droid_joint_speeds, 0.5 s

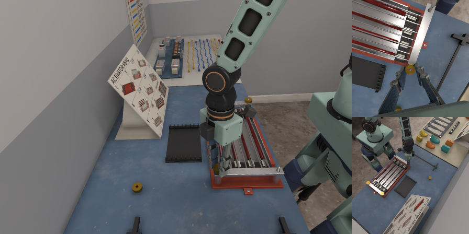R joints -31 32 -30 131 39 26 116, 381 30 83, -1 1 -100, -54 84 1, 29. Torso joints 403. Base. Camera 451 459 564, 8 -82 -57, -100 -4 -8

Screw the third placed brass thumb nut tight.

[-0.37, 0.16, -0.42, 0.00, 0.43, 0.19, 1.49, 0.85, 0.000, 0.000, 0.000, 0.000]
